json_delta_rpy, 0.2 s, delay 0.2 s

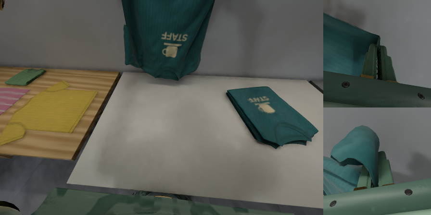R 756 -151 623, 84 54 2, 54 -84 1, 6. L 732 178 628, 94 -9 -34, 34 -1 94, 4. Base. Camera 166 6 487, 62 5 -78, 8 -100 0

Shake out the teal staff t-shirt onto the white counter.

{"right": {"position": {"x": 19.3, "y": 0.7, "z": -10.7}, "rotation": {"roll": 0.4, "pitch": -0.6, "yaw": -4.3}, "grip": 0.05}, "left": {"position": {"x": 18.8, "y": 1.5, "z": -10.8}, "rotation": {"roll": 0.4, "pitch": -2.5, "yaw": -0.2}, "grip": 0.00}}
